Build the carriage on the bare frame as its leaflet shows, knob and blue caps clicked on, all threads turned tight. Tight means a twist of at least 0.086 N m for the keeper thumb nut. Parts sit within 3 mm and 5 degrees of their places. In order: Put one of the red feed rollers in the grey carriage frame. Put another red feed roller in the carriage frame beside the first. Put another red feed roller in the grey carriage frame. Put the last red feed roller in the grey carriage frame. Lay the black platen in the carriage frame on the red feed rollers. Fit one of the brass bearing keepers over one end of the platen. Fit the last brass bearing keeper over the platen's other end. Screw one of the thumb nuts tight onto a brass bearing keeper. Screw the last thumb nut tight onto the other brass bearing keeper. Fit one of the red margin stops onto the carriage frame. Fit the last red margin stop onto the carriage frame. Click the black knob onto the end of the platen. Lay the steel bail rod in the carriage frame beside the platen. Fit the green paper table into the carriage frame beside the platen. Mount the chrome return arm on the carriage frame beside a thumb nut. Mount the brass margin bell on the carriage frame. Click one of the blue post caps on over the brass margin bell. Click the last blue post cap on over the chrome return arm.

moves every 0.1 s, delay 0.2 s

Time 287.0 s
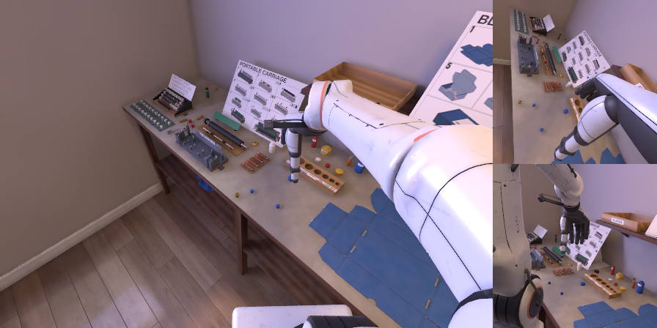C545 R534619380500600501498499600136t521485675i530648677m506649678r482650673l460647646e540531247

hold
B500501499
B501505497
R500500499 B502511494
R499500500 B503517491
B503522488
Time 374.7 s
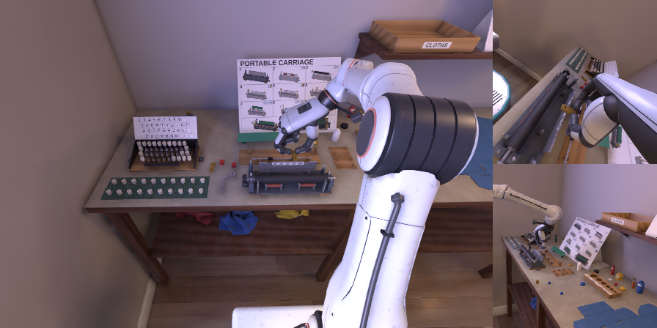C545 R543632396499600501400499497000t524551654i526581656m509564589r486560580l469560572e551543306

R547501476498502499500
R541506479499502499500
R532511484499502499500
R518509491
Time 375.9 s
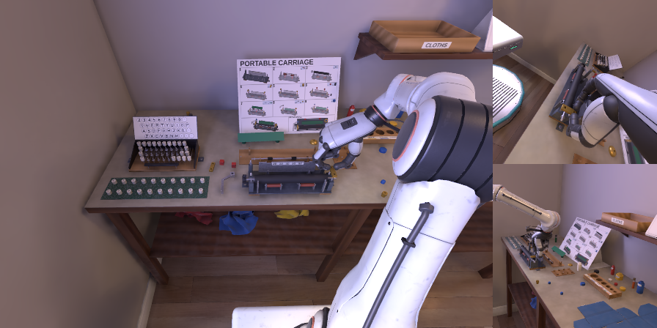C545 R570635383500600499400500502000t525551654i526580656m509564589r486561579l469560572e559541299

R499503499500499500500
R499506499500498500500
R499507499500498500500
R500505499
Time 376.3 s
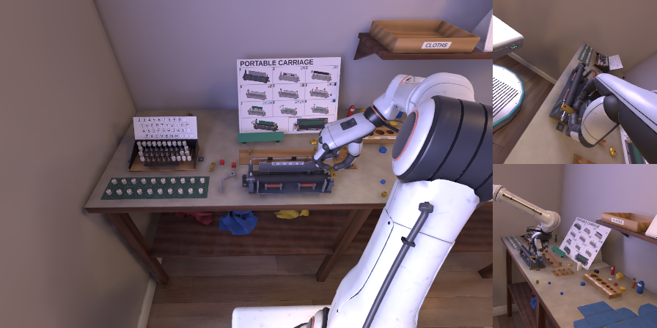C545 R570637383500600499400500501000t526551654i526580656m509564589r486561579l469560572e559542300

R500504499
R500504499
hold
hold
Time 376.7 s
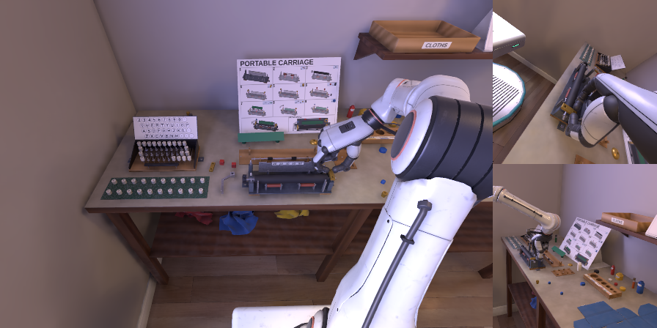C545 R570639383500600499400500500000t526551654i526580656m509564589r486561579l469560572e560542301

R500500499
hold
Rt500509496i501491495
R500499499t500503499i500497499
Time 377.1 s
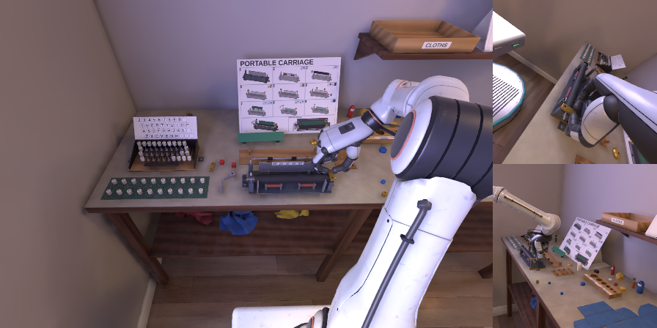C545 R569639383500600499400500500000t526551654i526580656m509564589r486561579l469560572e560542301

Rt500499500i500501500
R500498499t500498500
Rt500497500i500502500
Rt500497500i500503500
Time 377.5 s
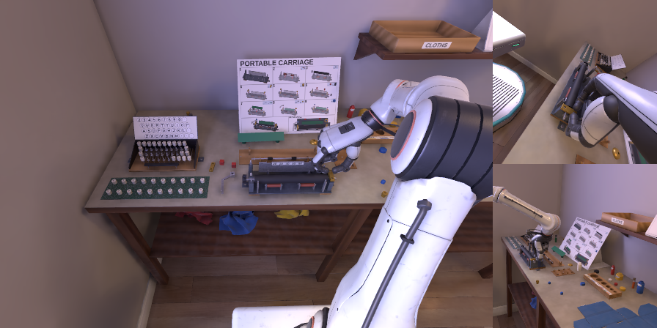C545 R569639383500600499400500500001t525550655i526581656m509564589r486561579l469560572e560542301

R500498499t500495500i499506500m500499503r500499502l500499502
R500493499i499506500m500499508r500498506l501497504
R499488499t499497500i499505500m500499508r500498505l501497508
R499485499m500500509r500498509l501499504
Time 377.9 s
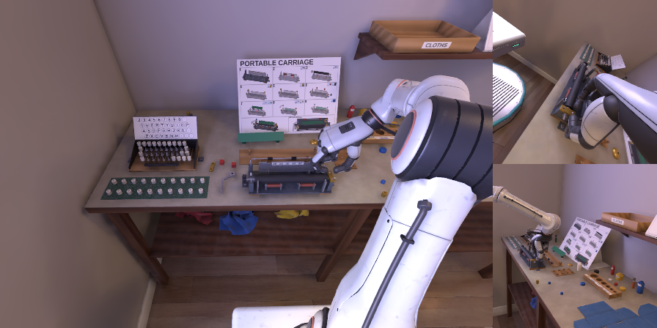C545 R570638383500600499400500500009t525545654i525587656m509563593r486559582l469558574e560542300

R500486499m500499508l501497504
R500491499m500500503r500499506l501498504
Rm499500503
Rm499500503r500500503
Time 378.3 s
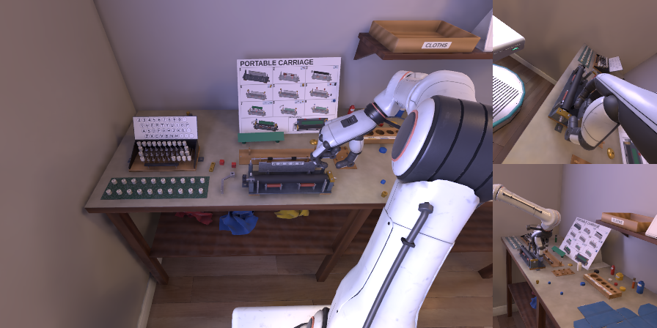C545 R569633383500600499400500500011t524544654i525590656m509562603r486557590l470555580e559541299

Rm500500503l500501502
R497498499500502500500t500499500i500501500
R483493502500514500500
R467488504501527500500
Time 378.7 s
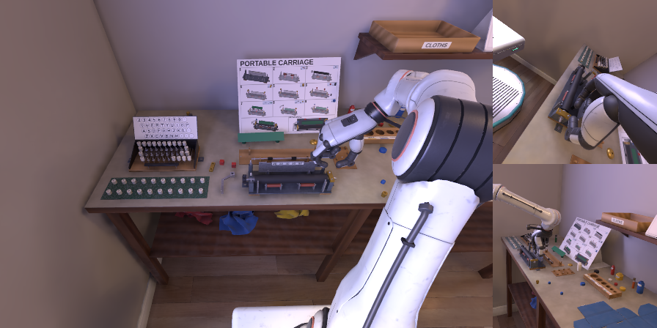C545 R569633383500600499400500500011t524544655i525590656m509562605r486557594l470555584e559541299

R456490505501535499500
R454495505501538499500
R455498505502537500500
R458498505503535501500
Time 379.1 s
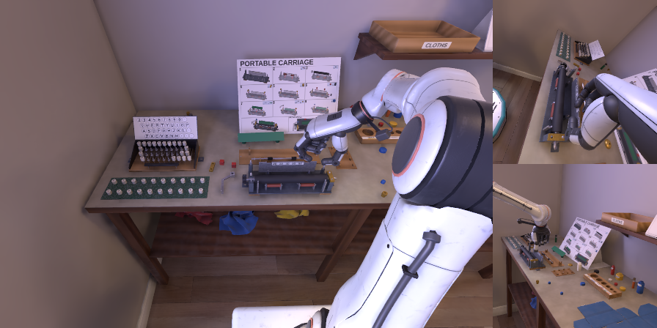C545 R552630385501600498412502547013t524543654i525591656m509562605r486557594l469555584e549534284

R464498504503530501500
R469498503502526500500
R472498503502523500500
R474499503502521500500
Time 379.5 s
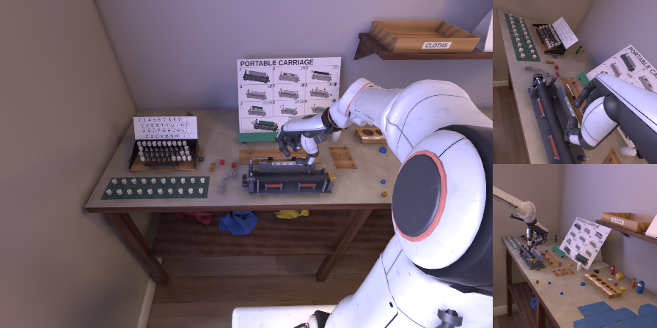C545 R536629388499600499443501582013t524543654i525591656m509562605r486557594l469555584e542530269

R477499502501519500500
R479499502501517500500
R480498503502516499500
R481499502501515499500
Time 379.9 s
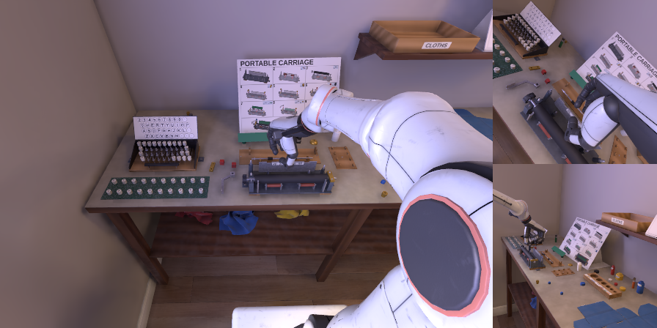C545 R527629389499600499466500594013t524543654i525591656m509562605r486557594l469555584e540530264

R482499502501514500500
R482499502501515500500
R481499502500515500500
R481499503500516500500
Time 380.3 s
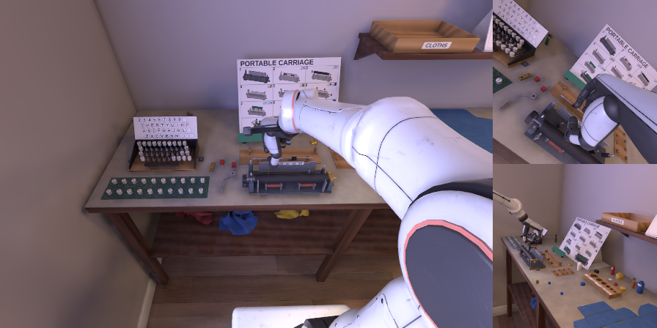C545 R519629390499600500489499599013t524543654i525591656m509562605r486557594l469555584e540530261

R481500503500517500500
R478500503500519500500
R474499504500521500500
R471499504501524500500
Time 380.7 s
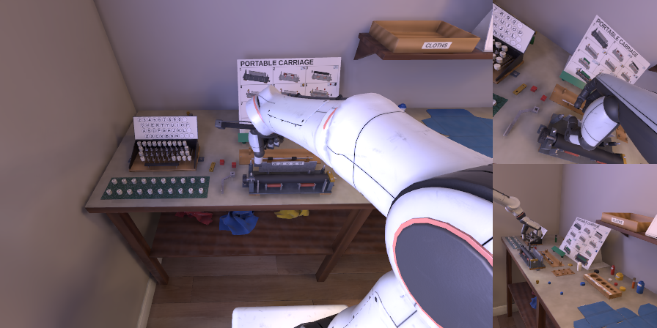C545 R510629391499600500514500599013t524543654i525591656m509562605r486557594l469555584e539530264

R465499505500530499500
R458500507500535499500
R454501507500537500500
R456501506499536500500
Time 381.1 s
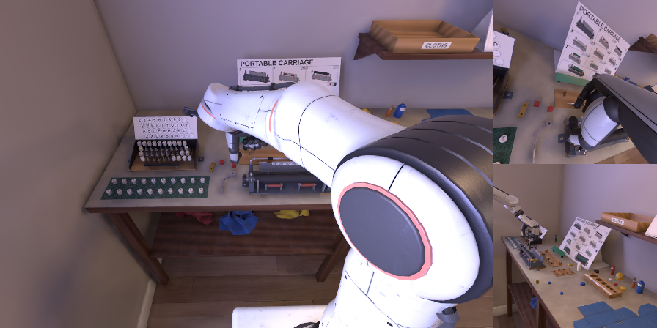C545 R493629394499600502559499581013t524543654i525591656m509562605r486557594l469555584e529533279

R459505506498534500500
R461511505498532501500
R472521503499524501500
R484530501499513501500
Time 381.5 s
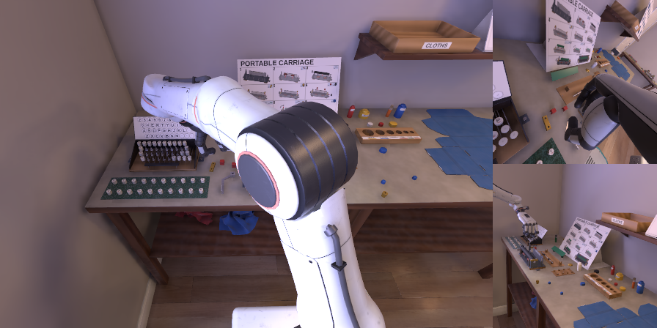C545 R476630397500600502589499545013t524543654i525591656m509562605r486557594l469555584e514541294

R493535500499506501500
R499534500
R501522499
R502508499
